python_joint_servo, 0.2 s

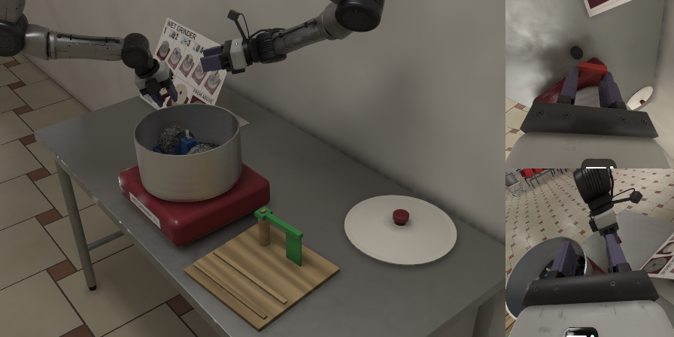R joints 39 41 -96 100 -32 41 -120, 255 -44 346, -38 91 -18, 92 38 -4, 50. L joints -6 31 -55 109 2 -58 87, 255 100 211, 33 -24 -92, 36 -86 35, 36. Torso joints 651. Base. Camera -1054 -811 987, 75 37 -55, 42 -91 -4
right.servo_j([0.672, 0.724, -1.674, 1.739, -0.555, 0.716, -2.087])
right.gripper.move(0.050)
left.servo_j([-0.098, 0.540, -0.966, 1.905, 0.035, -1.020, 1.511])
left.gripper.move(0.036)
torso.move(0.651)
base.move(0.000, 0.000, 0.000)

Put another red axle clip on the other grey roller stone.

right.servo_j([0.687, 0.733, -1.654, 1.686, -0.534, 0.890, -2.139])
left.servo_j([-0.071, 0.583, -1.019, 1.982, 0.001, -1.022, 1.424])
left.gripper.move(0.000)
